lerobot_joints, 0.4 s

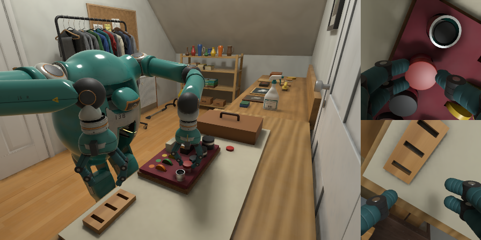R joints 64 88 -50 121 94 -87 10, 378 -332 164, 0 0 -100, 78 62 0, 54, tips 0 -36 145, 12 35 146, -12 35 146. L joints 94 20 -79 72 -93 84 -86, 476 -47 80, -2 1 -100, -92 -39 1, 27, tips 0 24 144, 12 -21 146, -12 -20 146. Torso joints 476. Base. Camera 775 -608 508, -47 80 -37, 87 50 -2
{"right_j1.pos": 63.6, "right_j2.pos": 88.4, "right_j3.pos": -49.9, "right_j4.pos": 120.5, "right_j5.pos": 94.4, "right_j6.pos": -87.4, "right_j7.pos": 10.2, "right_grip.pos": 43, "right_thumb_x.pos": 0.0, "right_thumb_y.pos": -35.8, "right_thumb_z.pos": 145.0, "right_index_x.pos": 11.5, "right_index_y.pos": 35.1, "right_index_z.pos": 146.4, "right_middle_x.pos": -11.5, "right_middle_y.pos": 34.9, "right_middle_z.pos": 146.3, "left_j1.pos": 93.7, "left_j2.pos": 20.3, "left_j3.pos": -78.7, "left_j4.pos": 72.3, "left_j5.pos": -92.6, "left_j6.pos": 83.8, "left_j7.pos": -86.2, "left_grip.pos": 22, "left_thumb_x.pos": 0.0, "left_thumb_y.pos": 24.5, "left_thumb_z.pos": 144.1, "left_index_x.pos": 11.5, "left_index_y.pos": -20.5, "left_index_z.pos": 145.9, "left_middle_x.pos": -11.5, "left_middle_y.pos": -19.6, "left_middle_z.pos": 145.8, "t1.pos": 475.5, "forward.pos": 0.0, "left.pos": 0.0, "turn_left.pos": 0.0}

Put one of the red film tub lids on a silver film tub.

{"right_j1.pos": 63.7, "right_j2.pos": 88.6, "right_j3.pos": -49.8, "right_j4.pos": 120.8, "right_j5.pos": 94.6, "right_j6.pos": -87.4, "right_j7.pos": 10.3, "right_grip.pos": 43, "right_thumb_x.pos": 0.0, "right_thumb_y.pos": -36.1, "right_thumb_z.pos": 145.0, "right_index_x.pos": 11.5, "right_index_y.pos": 34.6, "right_index_z.pos": 146.4, "right_middle_x.pos": -11.5, "right_middle_y.pos": 34.4, "right_middle_z.pos": 146.4, "left_j1.pos": 93.1, "left_j2.pos": 20.1, "left_j3.pos": -79.2, "left_j4.pos": 72.3, "left_j5.pos": -93.2, "left_j6.pos": 83.1, "left_j7.pos": -86.1, "left_grip.pos": 4, "left_thumb_x.pos": 0.0, "left_thumb_y.pos": -6.0, "left_thumb_z.pos": 129.8, "left_index_x.pos": 11.5, "left_index_y.pos": 4.3, "left_index_z.pos": 136.1, "left_middle_x.pos": -11.5, "left_middle_y.pos": 3.8, "left_middle_z.pos": 136.1, "t1.pos": 474.9, "forward.pos": 0.0, "left.pos": 0.2, "turn_left.pos": 0.0}
